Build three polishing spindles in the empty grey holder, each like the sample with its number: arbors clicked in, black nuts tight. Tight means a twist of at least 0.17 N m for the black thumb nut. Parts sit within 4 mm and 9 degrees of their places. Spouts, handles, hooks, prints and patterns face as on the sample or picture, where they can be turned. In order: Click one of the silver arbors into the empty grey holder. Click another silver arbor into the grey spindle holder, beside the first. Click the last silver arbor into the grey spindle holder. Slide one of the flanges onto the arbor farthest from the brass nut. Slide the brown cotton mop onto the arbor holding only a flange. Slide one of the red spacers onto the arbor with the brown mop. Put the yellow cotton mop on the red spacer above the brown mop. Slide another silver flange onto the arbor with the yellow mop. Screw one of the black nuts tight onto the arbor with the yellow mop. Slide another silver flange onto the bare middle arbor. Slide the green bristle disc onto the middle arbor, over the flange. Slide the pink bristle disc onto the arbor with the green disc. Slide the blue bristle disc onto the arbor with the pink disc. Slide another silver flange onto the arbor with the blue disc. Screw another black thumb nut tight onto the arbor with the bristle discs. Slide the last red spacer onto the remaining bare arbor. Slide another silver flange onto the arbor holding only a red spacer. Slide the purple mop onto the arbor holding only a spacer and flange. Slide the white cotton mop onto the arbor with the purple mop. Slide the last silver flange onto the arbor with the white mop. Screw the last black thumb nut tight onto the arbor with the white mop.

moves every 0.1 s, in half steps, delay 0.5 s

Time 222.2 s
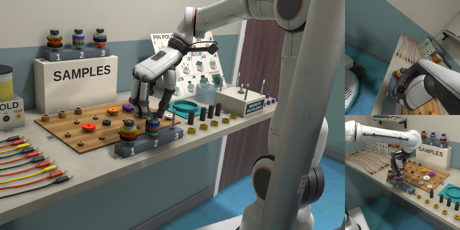C521 R494592490501600499408501462019t520545676i533584677m508586678r486557589l470556580e568504416

R502500496502554498500
R502500496502550498500
R500500498502544500500t505517495m499489495r499502498l500501499
R500500496502542500500
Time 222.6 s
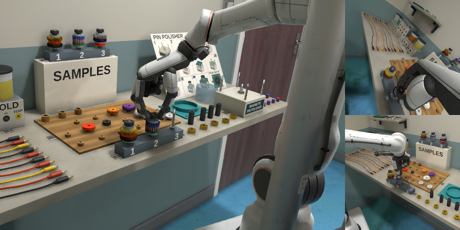C521 R494592490500600499401500517019t519545676i534584678m509586678r486558584l469558575e576505400

R500500496502542498500
R500500498502542498500
R500500498500542498500
R500500498500542498500
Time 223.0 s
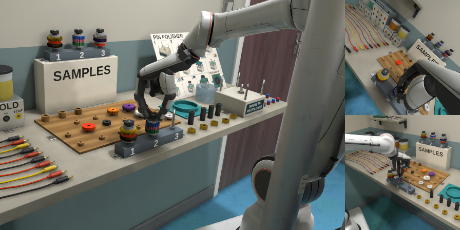C521 R494592490500600499415500553019t519545676i534584678m509586678r486559581l469558573e583507393

R500500498500544498500
R500500498500546498500
R500500498500546498500
R500500498500552498500
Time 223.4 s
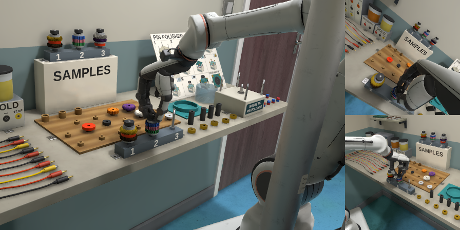C521 R494592490499600500436499577019t520545676i534584678m508586678r485560580l469559572e588509393

R498500498500568498500
R498500500500576496500
R498498500498588496500
R498498500498598498500
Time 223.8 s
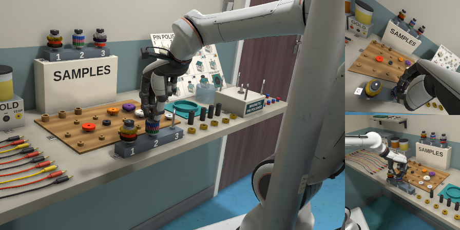C521 R494592490499600500465500594019t520545676i534584678m508586678r485560580l469559572e589508397

R498498502498604498500
R500498502498608498500i498491497m500490496r500501499
R500498502498610498500
R500498502498610498500
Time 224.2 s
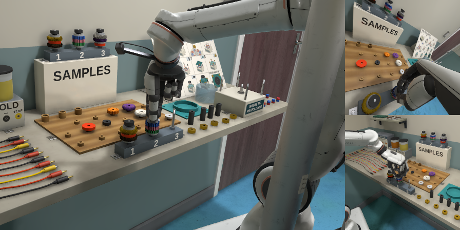C521 R494592490499600501517499599019t521545676i534585678m508586678r485560580l469559572e579505407

R500498502496612498500
R502498502496610500500
R502498502498610500500
R502498502498612500500
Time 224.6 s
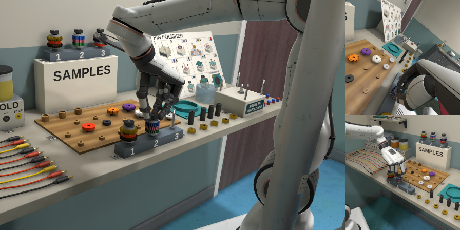C521 R494592490498600501582501557019t521545676i534585678m508586678r486561579l469559572e556506419

R502498500498608502500
R504498500500602502500
R504498500500596502500
R504498500500592502500
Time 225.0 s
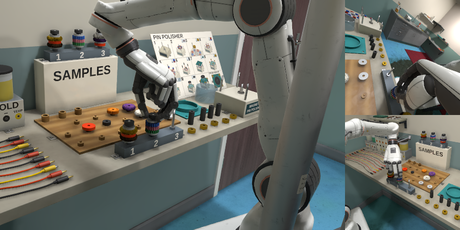C521 R494592490500600501597500477019t521545676i533585678m508586678r486561579l469559572e542511433

R504498500500584504500
R504496500500568504500
R504498498500550504500
R502498498502528502500
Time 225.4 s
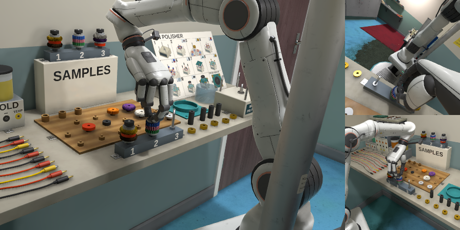C521 R494592490501600501553500415019t521545676i533585678m508586678r486561579l469559572e542514442

hold
hold
R504498500500494502500t502510498i499494498m500494498
R502498500500488502500t501505499i499498499m500497499
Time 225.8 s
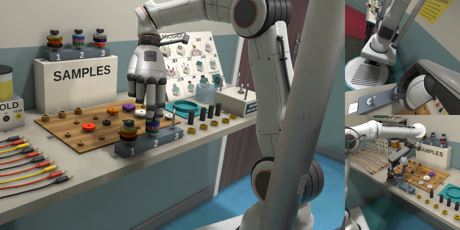C521 R494592490501600500498500400019t521545676i533585678m508586678r486561579l469559572e549512441

R502498500500480500500t500500499i500501500m500501500
R502498498502472500500t500499500
R502498500502456500500t500499500i500501500m500502500
R502498500500440500500t500498500i500501500m500503500
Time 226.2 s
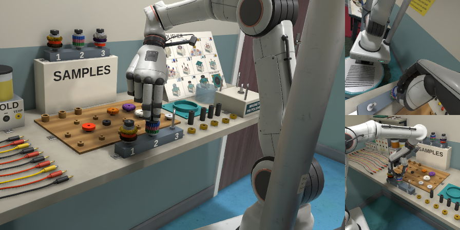C521 R494592490500600500491500400019t521545676i533585678m508585678r486561579l469559572e550511440

R500500500500424498500t500497500i500503500m500504500
R500500498500414498500t500499500
R500500498500404498500
R500498498500396498500i500502500m500502500r500498506l501498505
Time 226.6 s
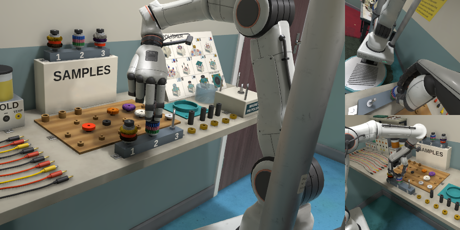C521 R494592490499600501509501400022t521543676i533587678m508586678r486561579l469559572e547512441

R500498498500390496500t500499500r500498505l500498504
R500498498502390496500r500497510l501497508
R500498498502390498500i500501500r500499506l500499505
R502498498502390500500r500500505l500500504
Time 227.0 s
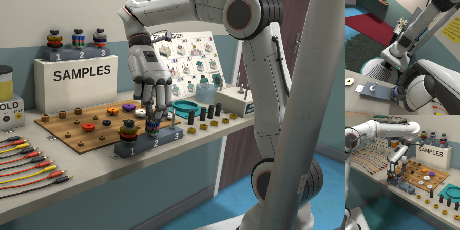C521 R494592491498600500563501422028t521541676i533590678m509590678r486561579l469559572e541513439

R502498498500388500500r500500503l501500502
R502496496500390500500r500500503l501500502
R502496496502392500500l501500502
R502498496502392502500r500499502l501500502
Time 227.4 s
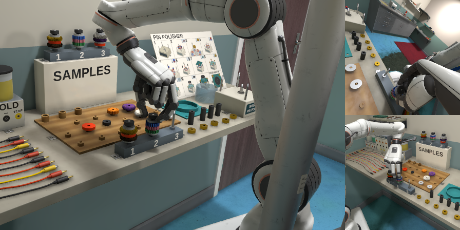C521 R494592490499600500600501493030t521541676i533591678m509592678r486558588l469556579e545509428

R502498498502394504500
R502498498502400504500l500499501
R502498496502408504500l500499501
R502498498502426504500
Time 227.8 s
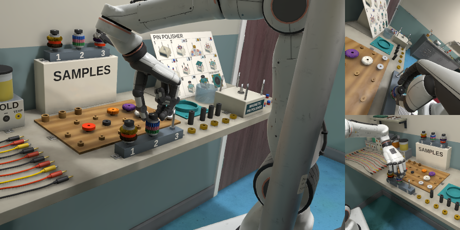C521 R494592490501600499572500569030t521541676i533592678m509592678r486558592l469556583e565504415

R502498498500442504500
R502498498500448504500
R502498500500450504500
R502496502502454504500
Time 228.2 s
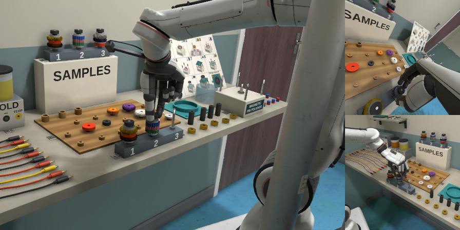C521 R494592490501600499502501600030t521541676i533592678m509592678r486557594l470556584e585506402

R502498502500456502500
R502498500500458502500
R502498500500460504500
R502498500500460504500
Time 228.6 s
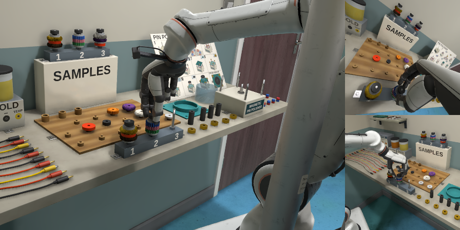C521 R494592489501600500457501590030t521541676i533592678m509592678r486557594l470555585e589508395

R502498502498456502500
R502500502498454502500
R500500502498454502500
R500498500498454502500
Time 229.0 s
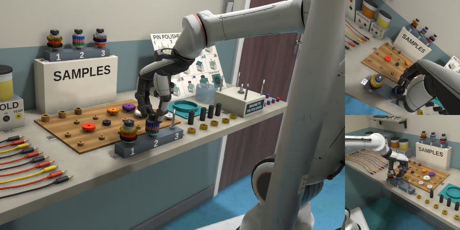C521 R494592490501600501429500571030t521541676i533592678m509592678r486557594l470555585e586508392

R500498502498450502500
R502500502498442502500
R502500502498434502500
R502498502498428500500
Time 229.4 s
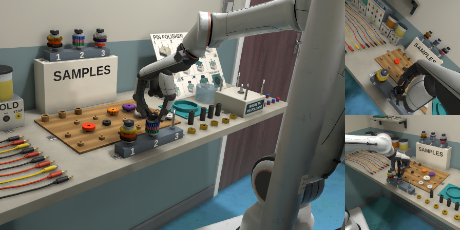C521 R494592490501600501410500544030t521541676i533592678m509592678r486557594l470555585e580507395

R502500500496420500500
R502500502496412500500
R500500502496408498500
R500500502496404498500
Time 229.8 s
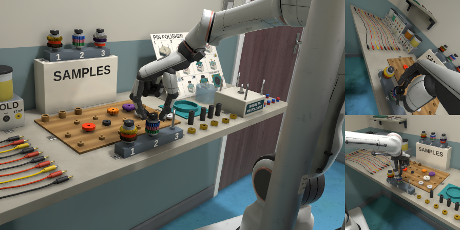C521 R494592490500600501400500503030t521541676i533592678m509592678r486557594l470555585e573505406

R500502502496412498500
R500500502496430498500
R500500498498456496500
R502500498498482496500
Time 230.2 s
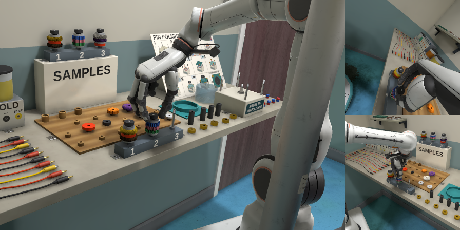C521 R494591490499600502417500444030t521541676i533592678m509592678r486557594l470555585e563505424

hold
hold
Ri500499500m500499500
R502498500500506500500t500504501i500495500m500495500
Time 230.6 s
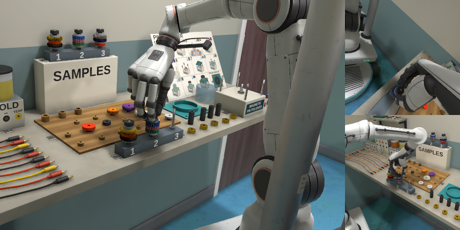C521 R494591490498600501463500407030t521541676i533592678m509592678r486557594l470555585e555509436

R502498500500512500500
R502498498500514500500t500504500i500495500m500494500
R502498498500514500500t500506500i500495500m500494500
R502500498500520500500t500501500i500495500m500494500
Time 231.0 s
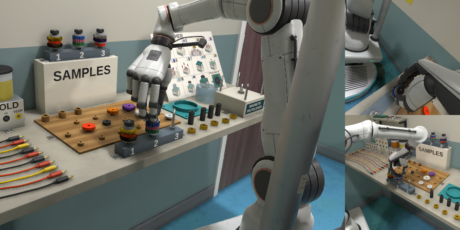C521 R494592490500600500467500406030t521541676i533592678m509592678r486557594l470555585e554509437

R502500498500528500500t501502499i500499499m500499499
R502500498502542502500t502515495i499494497m500493496r500501498l501501498
R504500498502558502500t504530490i498488496m500488494r500500496l501501496
R504498498502578500500t505538485i497483494m499482491r500500496
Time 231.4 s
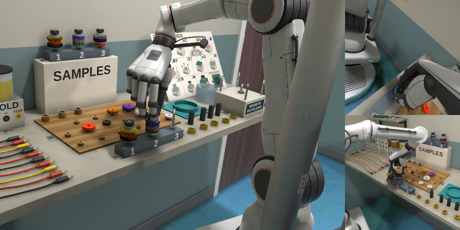C521 R494591490500600500459500409021t521544677i534587678m509586678r486557594l470555585e555509436

R502498498502590500500r500500496l501501496
R502498496502590502500m499480491r500500496l501501496
R502498496504584502500t506536486r500500496
R502498496504582500500r500501496l500500497
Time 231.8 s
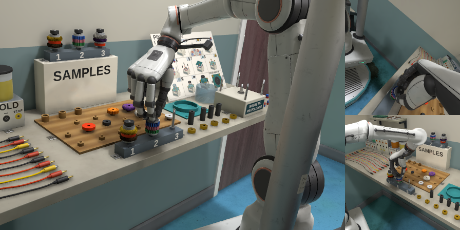C521 R494592490500600500437500423018t521546676i534584677m509585678r486557593l470556584e560506429

R502498496502570500500m499480490r500501496l500500497
R500498496502560500500
R500500496502554498500m498479490r499501496l500501497
R502500496502554498500
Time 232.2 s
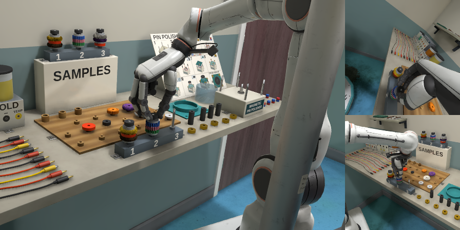C521 R494592490500600499403500476016t520547676i534583677m509586679r486557587l470557578e570504411

R502500496502550498500
R500500498502544498500t508536486r500502499l500501499
R500500498502542498500
R500500498500542498500
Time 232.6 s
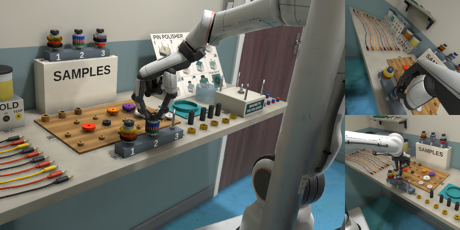C521 R494592490499600499404500527016t519547676i534583677m510586679r486558583l470557575e578506398

R500500498500542498500t508536486r499502499
R500500498500542498500
R500500498500544498500
R498500498500544498500
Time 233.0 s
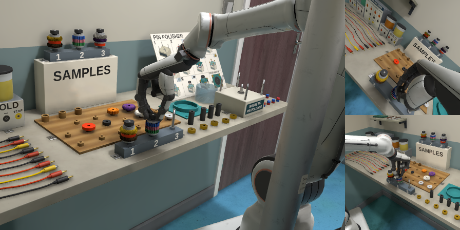C521 R494592490499600500419499559016t519547676i534583677m508585679r486559580l469559573e584508392

R498500498500544498500
R498500498498544498500
R498500500498554498500
R498500500498568498500
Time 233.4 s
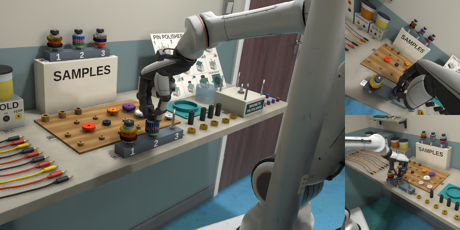C521 R494592490499600500442499582016t520548676i534583678m508585679r485561579l469559572e589509393

R498498500500576498500
R498498500498586496500
R498498502498600498500
R498498502498606498500t506535486i496482493m500480489
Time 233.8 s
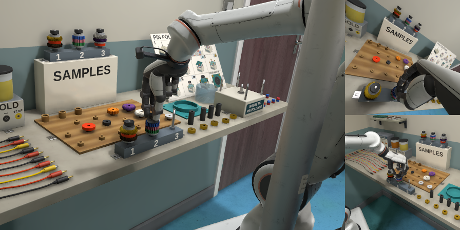C521 R494592490499600500474499596016t520548676i534584678m508585679r485561579l469559572e588507399

R500498502498608498500
R500498504496612498500
R500498504496612500500
R500498502498612500500
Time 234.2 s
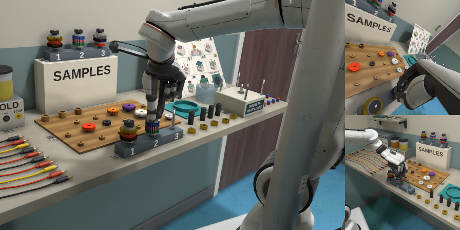C521 R494592490499600501534500594016t521548676i534584678m508585679r485561579l469559572e574504410

R502498502498612500500
R502498502498610500500
R502498502498612502500
R504498502500606502500
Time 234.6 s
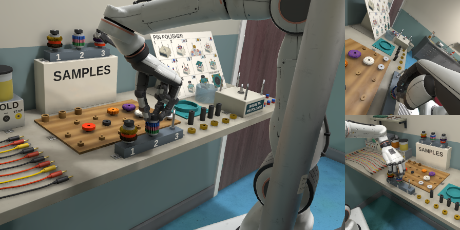C521 R494592490499600501592500539016t521547676i534584678m508585678r485561579l469559572e551507423

R504498502500602502500
R504498500500594502500
R504498500500590502500
R504498500500584504500
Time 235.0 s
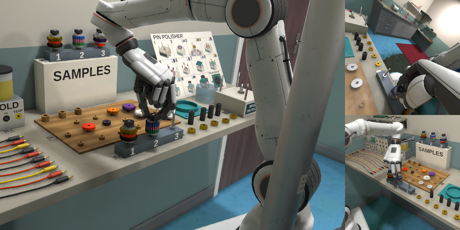C521 R494592490501600501590500457016t521547676i534584678m508585678r485561579l469559572e540513436

R504496498502570504500
R504496498502552502500
R504498498502526502500
hold
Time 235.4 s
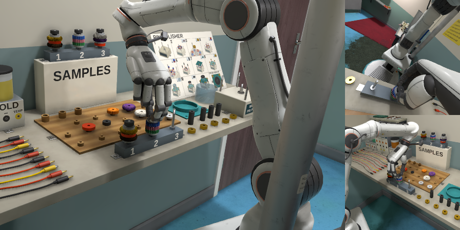C521 R494592490501600500537500407016t521547676i534584678m508585678r485561579l469559572e544514442

hold
Rt505534487i496484494m500481490
R502496498502494500500t502517495i498492497m500491496
R502498498502488500500t500499500i501500500m499500500
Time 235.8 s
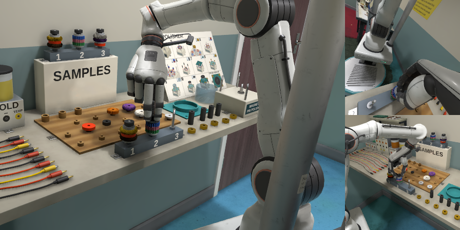C521 R494592490501600500492500400016t521547676i534584678m508585678r485561579l469559572e549511441

R502498498500480500500i501501500m500501500
R502498500500472500500t500499500i500501500m500502500
R502498500500458500500t500499500i499502500m500503500
R502498498500442500500t500497500i500503500m500504500
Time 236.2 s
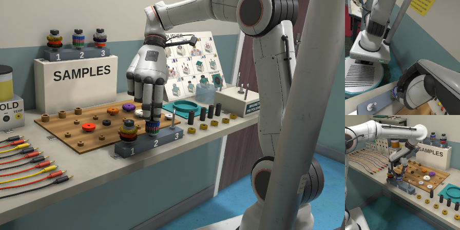C521 R494592490500600500491500400016t521547676i534584678m508585678r485561579l469559572e550511440

R500498498500424498500t500495500i500506500m501507500r500499502l500500503
R500500500500414498500i500505500m501505500r500497509l500499505
R500500500500402498500t500499500m501502500r500498506l502496506
R500500498502396498500r501496506l501497507
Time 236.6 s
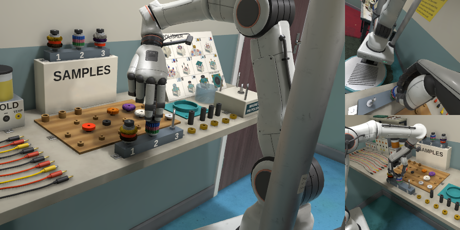C521 R494592491499600500509500400020t522545677i534586678m508586678r485561579l469559572e547512442

R500498496502392498500r501498505l500500504
R502498498502388498500r500498504l500501504
R502498500502390498500r500500503l501500502
R502498498502390498500r500501502
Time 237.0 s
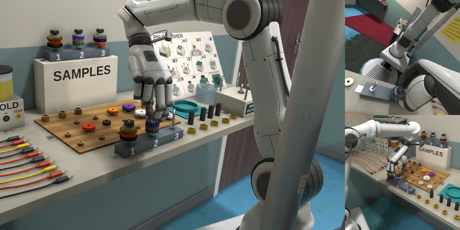C521 R494592491498600500563501422031t521540677i534592678m508593678r485559585l468558576e541513439

R500496496500388498500r500501502l501499501
R502496498500390500500r500501502l501499501
R502498498502390502500
R502498496502394502500l500500501
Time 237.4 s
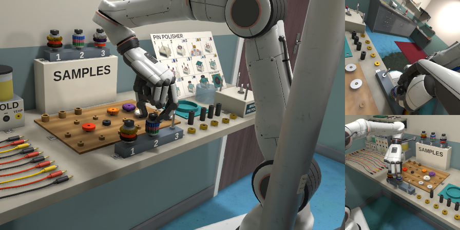C521 R494592490499600500600501493030t521541677i534592678m509592678r486556591l469557582e546509428

R502498496502394502500
R502498498502398504500
R502498498500408504500
R502498498500424504500
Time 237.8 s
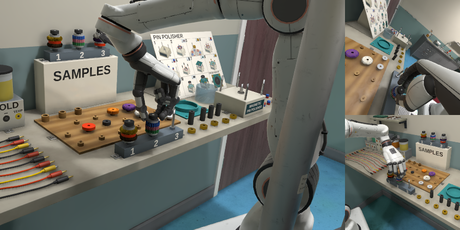C521 R494592490500600499572500569030t521541677i534592678m509592678r486557593l470555584e565504415

R502498498502440504500
R502498498502448504500
R502498500500452504500
R502496502500454504500
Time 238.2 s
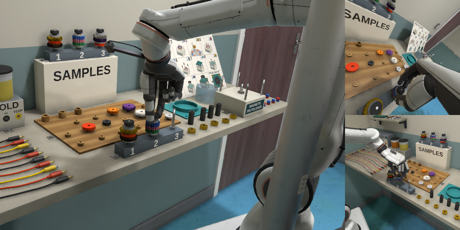C521 R494592490501600499502501600030t521541677i534592678m509592678r486557594l470555585e585506403

R502498502500456504500
R502498500500458504500
R502498502500460504500
R502498502500458502500
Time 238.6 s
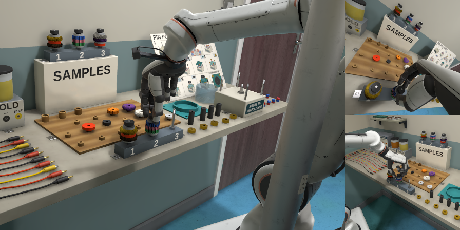C521 R494592489502600500457501590030t521541677i534592678m509592678r486557594l470556585e589508395

R502498502498458502500
R502498502498456502500
R500498502498454504500
R500500500498454502500
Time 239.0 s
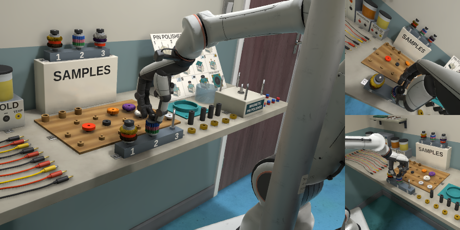C521 R494592489501600500429500571030t521541677i534592678m509592678r486557594l470556585e586508392

R500498502500450502500
R502498502498440502500
R502500502498434502500
R502500502498428500500
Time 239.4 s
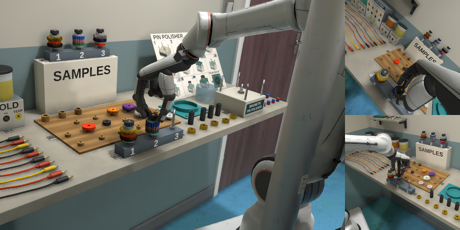C521 R494592490501600501410501544030t521541677i534592678m509592678r486557594l470556585e580507395

R502500500496420500500
R502500502496414500500
R502500502496406498500
R500500502496404498500
